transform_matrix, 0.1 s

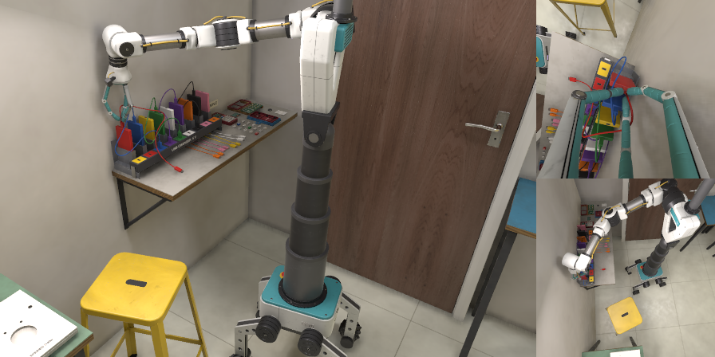R 723 58 1039, 10 -2 -99, 94 -32 10, 9, tips 0 -11 199, 9 4 199, -9 6 199. Base. Camera -278 1327 1737, 27 -81 -52, -94 -34 4
matrix: 0.318 0.942 0.103 0.723 0.948 -0.318 -0.021 0.058 0.012 0.104 -0.994 1.039; gripper: 0.009; thumb: 0.000 -0.011 0.199; index: 0.009 0.004 0.199; middle: -0.009 0.006 0.199
base: 0.000 0.000 0.000

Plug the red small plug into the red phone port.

matrix: 0.318 0.943 0.102 0.722 0.948 -0.318 -0.022 0.058 0.012 0.104 -0.995 1.040; gripper: 0.022; thumb: 0.000 -0.017 0.200; index: 0.015 0.009 0.200; middle: -0.015 0.008 0.200
